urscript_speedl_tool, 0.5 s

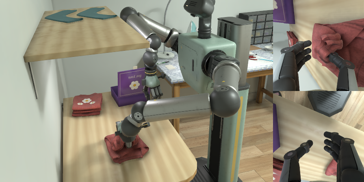R 45 652 1314, -1 100 0, 63 1 -78, 30, tips 0 -25 145, 23 23 147, 0 23 146, -23 22 147. L -88 686 1039, -17 65 74, 21 76 -62, 40, tips 0 29 145, 23 -28 147, 0 -28 147, -23 -28 147. Base. Camera 750, -2 41 91, 100 5 0

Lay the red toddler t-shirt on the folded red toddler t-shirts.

speedl(in_tool([0.000, 0.000, 0.000, 0.00, 0.00, 0.00]), a=5) # right
rq_move(193) # right
set_thumb([0.000, 0.000, 0.000]) # right
set_index([0.000, 0.000, 0.000]) # right
set_middle([0.000, 0.000, 0.000]) # right
set_ring([0.000, 0.000, 0.000]) # right
speedl(in_tool([0.000, 0.002, -0.002, -0.03, 0.00, 0.00]), a=5) # left
rq_move(174) # left
set_thumb([0.000, 0.000, 0.000]) # left
set_index([0.000, 0.000, 0.000]) # left
set_middle([0.000, 0.000, 0.000]) # left
set_ring([0.000, 0.000, 0.000]) # left
set_base([0.000, 0.000, 0.000])
